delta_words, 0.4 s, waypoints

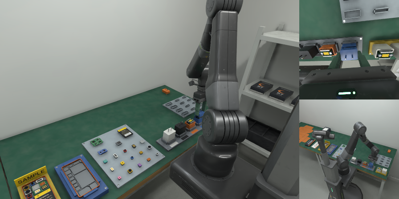R 317 559 899, 2 99 -15, 75 9 66, 51. Base. Camera 643, 3 48 87, 100 -6 0

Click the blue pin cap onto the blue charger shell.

R down 3 near 3 tipaway 2 close 10 B500500500
